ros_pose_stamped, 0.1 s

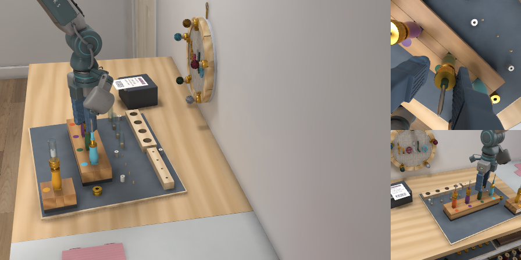R 484 197 133, 0 0 -100, 65 -76 0, 33. Base. Camera 625 -1000 822, 11 86 -51, 99 -10 4
pose: {position: {x: 0.4840, y: 0.1973, z: 0.1326}, orientation: {x: 0.938, y: 0.346, z: 0.000, w: 0.001}}
gripper: {position: 0.0334}
base: {forward: 0.0000, left: 0.0000, turn_left: 0.000}

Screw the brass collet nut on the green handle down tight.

pose: {position: {x: 0.4884, y: 0.1982, z: 0.1321}, orientation: {x: 0.887, y: 0.462, z: -0.001, w: 0.001}}
base: {forward: 0.0000, left: 0.0002, turn_left: 0.000}
